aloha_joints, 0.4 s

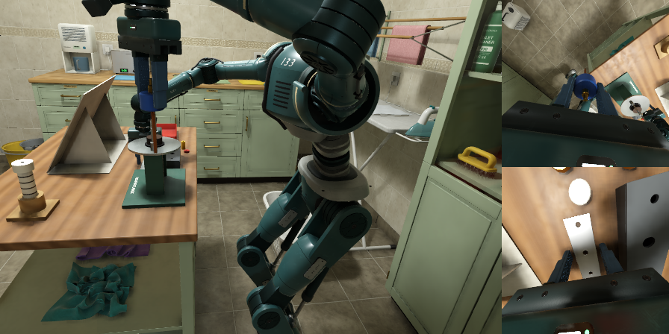R joints 82 38 -103 78 -92 72 -51, 530 -234 13, -1 0 -100, -100 -3 1, 51. L joints 134 58 -110 97 114 -105 77, 421 318 356, 1 0 -100, 62 -79 0, 39. Torso joints 379. Base. Camera 343 859 469, -16 -90 -40, -99 15 6
[2.345, 1.011, -1.913, 1.694, 1.998, -1.839, 1.336, 0.35, 1.438, 0.665, -1.794, 1.357, -1.604, 1.258, -0.893, 0.47, 0.379, 0.000, 0.000, 0.000]

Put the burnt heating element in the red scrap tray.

[2.345, 1.011, -1.913, 1.695, 1.999, -1.839, 1.336, 0.00, 1.450, 0.671, -1.791, 1.369, -1.600, 1.270, -0.890, 0.52, 0.379, 0.000, 0.000, 0.000]
